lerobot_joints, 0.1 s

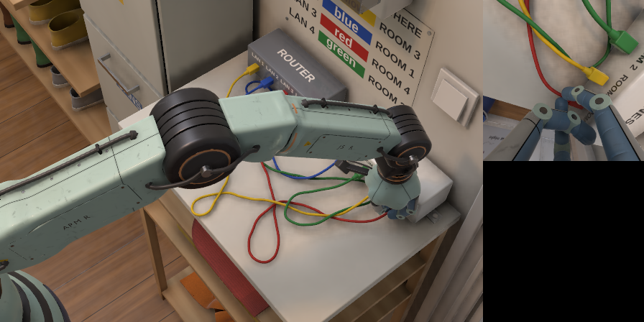R joints 6 56 55 4 55 -21, 680 -59 42, 12 3 -99, 97 22 13, 14, tips 0 28 100, 8 1 146, -8 1 146. Torso joints 290. Base. Camera 156 -559 1149, 24 53 -82, 91 -42 0
{"j1.pos": 5.7, "j2.pos": 56.3, "j3.pos": 55.3, "j4.pos": 3.8, "j5.pos": 54.6, "j6.pos": -20.7, "grip.pos": 10, "thumb_x.pos": 0.0, "thumb_y.pos": 28.1, "thumb_z.pos": 100.5, "index_x.pos": 7.9, "index_y.pos": 1.3, "index_z.pos": 146.3, "middle_x.pos": -8.4, "middle_y.pos": 1.3, "middle_z.pos": 145.9, "t1.pos": 290.5, "forward.pos": 0.0, "left.pos": 0.0, "turn_left.pos": 0.0}

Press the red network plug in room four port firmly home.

{"j1.pos": 5.5, "j2.pos": 57.8, "j3.pos": 52.3, "j4.pos": 3.6, "j5.pos": 56.1, "j6.pos": -20.3, "grip.pos": 0, "thumb_x.pos": 0.0, "thumb_y.pos": 28.1, "thumb_z.pos": 100.5, "index_x.pos": -3.4, "index_y.pos": -0.9, "index_z.pos": 140.5, "middle_x.pos": 2.6, "middle_y.pos": 0.0, "middle_z.pos": 140.5, "t1.pos": 290.5, "forward.pos": 0.0, "left.pos": 0.0, "turn_left.pos": 0.0}
